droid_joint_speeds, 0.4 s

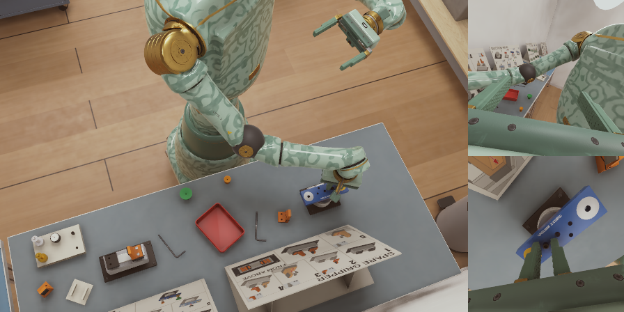R joints 48 3 -36 56 65 -115 -48, 536 -120 962, 0 0 -100, -92 -39 0, 17. L joints 39 40 -32 114 -71 84 -78, 326 65 1300, -37 -93 -7, -93 36 9, 110. Torso joints 496. Base. Camera 487 -726 2288, -18 35 -92, 82 56 5

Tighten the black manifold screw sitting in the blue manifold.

[0.08, 0.10, -0.25, -0.01, 0.20, 0.10, -1.99, 0.84, 0.00, 0.00, 0.00, 0.00, 0.00, 0.00, 0.00, 0.00, 0.000, 0.000, 0.000, 0.000]
